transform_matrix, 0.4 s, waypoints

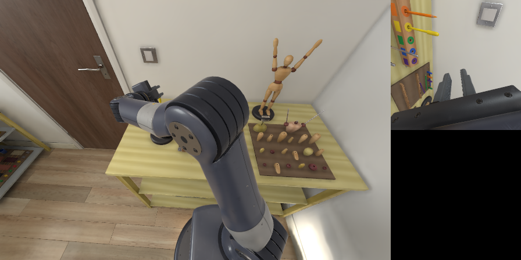R 547 358 283, 92 -19 -34, 39 42 82, 22. Base. Head 4 50. Camera 17 160 662, 64 4 -76, 7 -100 0
matrix: 0.017 0.387 0.922 0.547 0.888 0.418 -0.193 0.358 -0.460 0.822 -0.337 0.283; gripper: 0.022
base: 0.000 0.000 0.000
head: 0.070 0.871

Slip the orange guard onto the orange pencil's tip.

matrix: 0.210 0.484 0.849 0.606 0.975 -0.166 -0.147 0.265 0.070 0.859 -0.507 0.279
head: 0.070 0.868
